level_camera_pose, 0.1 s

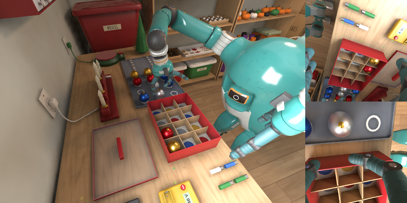R 53 420 539, 19 98 9, 92 -21 32, 100, tips 0 -68 145, 12 -3 139, -12 101 130. L 237 313 194, -16 96 21, -80 -1 -60, 126, tips 0 75 145, 12 -74 147, -12 -74 147. Base. Camera 534, -2 69 72, 100 4 0
R513605385519598509592479532100t500500500i500500500m500500500 L559578298484596521420499440126t500500500i500500500m500500500 B500500500

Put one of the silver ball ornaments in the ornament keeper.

R512606394522597508595477520100 L559578298484597521420499440126
